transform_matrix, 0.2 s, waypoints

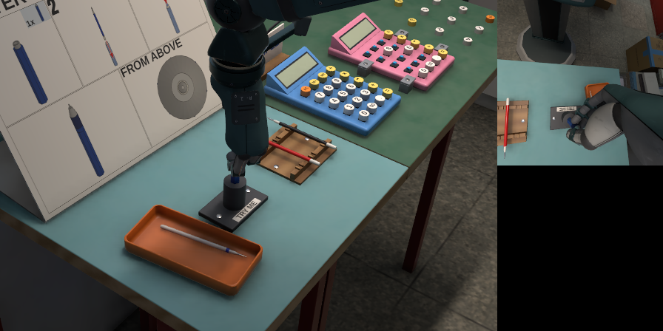R 549 107 117, 46 -39 -80, -61 51 -60, 11, tips 17 33 124, 21 57 125, 4 61 126. Camera 70 752 735, 45 -63 -63, -79 -61 5
matrix: -0.645 -0.614 0.456 0.549 -0.764 0.514 -0.390 0.107 0.005 -0.600 -0.800 0.117; gripper: 0.011; thumb: 0.017 0.033 0.124; index: 0.021 0.057 0.125; middle: 0.004 0.061 0.126

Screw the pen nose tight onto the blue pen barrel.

matrix: -0.923 -0.306 0.233 0.550 -0.384 0.735 -0.559 0.107 0.000 -0.605 -0.796 0.116; gripper: 0.000; thumb: 0.018 0.052 0.117; index: 0.020 0.047 0.121; middle: 0.004 0.052 0.122
